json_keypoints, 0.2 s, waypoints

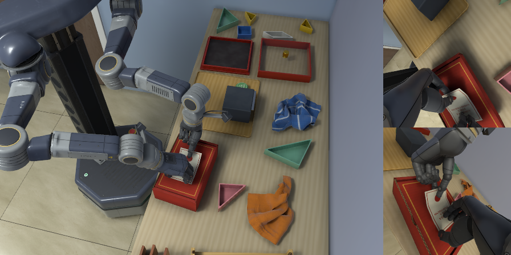R 567 -112 889, 0 1 -100, 67 75 1, 30, tips 15 24 124, 21 69 125, 4 69 125, -13 70 122, -27 72 110. L 559 -28 899, 20 -64 -75, 39 -65 66, 0, tips 15 -40 124, 17 -50 125, 6 -45 62, -10 -43 56, -22 -42 51. Base. Camera 954 -479 1863, -38 45 -81, 78 62 -3
{"right": {"points": [566.9, -112.6, 1009.0, 551.0, -130.2, 888.8, 584.0, -93.2, 889.2], "thumb": [15.0, 24.1, 124.5], "index": [20.9, 68.7, 125.3], "middle": [4.0, 68.7, 125.4], "ring": [-12.9, 69.9, 121.7], "little": [-27.2, 72.1, 109.6]}, "left": {"points": [535.6, 48.5, 988.3, 563.2, -34.3, 905.4, 555.5, -21.4, 892.2], "thumb": [14.7, -39.8, 123.9], "index": [16.8, -50.3, 125.2], "middle": [6.0, -44.9, 62.2], "ring": [-10.1, -42.9, 55.7], "little": [-21.8, -41.7, 51.3]}, "base": [0.0, 0.0, 0.000]}

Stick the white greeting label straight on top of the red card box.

{"right": {"points": [566.6, -111.8, 1001.2, 550.2, -129.8, 881.1, 583.4, -92.6, 881.3], "thumb": [15.3, 24.0, 124.1], "index": [20.6, 68.9, 125.1], "middle": [3.9, 69.1, 125.6], "ring": [-12.9, 70.6, 121.7], "little": [-27.1, 72.6, 109.6]}, "left": {"points": [539.4, 36.9, 994.5, 564.5, -36.8, 902.6, 556.4, -22.6, 891.2], "thumb": [16.2, -45.3, 121.9], "index": [17.8, -46.3, 123.2], "middle": [6.0, -45.0, 62.1], "ring": [-10.4, -42.4, 55.8], "little": [-21.2, -40.9, 51.5]}, "base": [0.0, -0.1, 0.000]}
